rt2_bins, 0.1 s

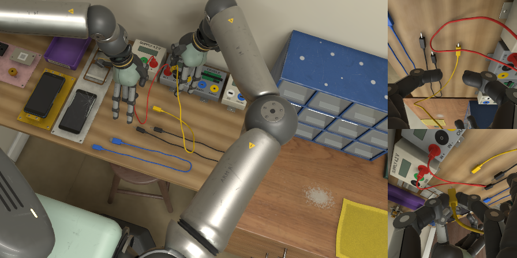R 636 -81 168, -10 40 -91, -76 -62 -19, 5, tips 0 -12 143, 23 78 145, 0 11 147, -23 78 145. L 549 -2 120, -2 -26 -97, 100 -9 0, 24, tips 0 22 129, 23 -102 129, 0 -20 130, -23 -102 130. Base. Camera 76 -232 1126, 38 4 -92, 31 -95 9

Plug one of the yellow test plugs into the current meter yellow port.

0 136 121 126 122 132 105 255 128 128 128 128 128 128 128 128 128 128 128 128 128 127 126 142 127 127 206 128 128 128 128 128 128 128 128 128 128 128 128 128 128 128
